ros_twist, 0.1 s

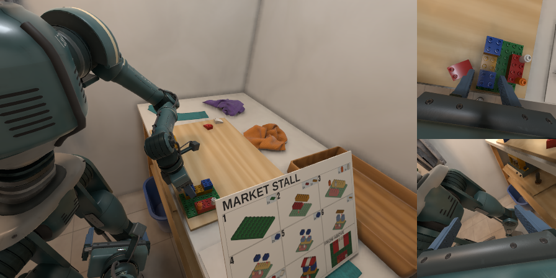R 191 -40 851, -48 77 -42, 87 36 -35, 110. L 352 133 858, 36 19 -91, 48 -88 1, 49. Base. Camera 413 -305 1361, -2 82 -57, 99 8 8

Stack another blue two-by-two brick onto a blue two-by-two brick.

right_twist: {linear: {x: 0.000, y: 0.000, z: 0.000}, angular: {x: 0.00, y: 0.00, z: 0.00}}
right_gripper: {position: 0.110}
left_twist: {linear: {x: -0.007, y: 0.021, z: 0.100}, angular: {x: 0.00, y: 0.06, z: 0.09}}
left_gripper: {position: 0.049}
cmd_vel: {linear: {x: 0.000, y: 0.000}, angular: {z: 0.00}}
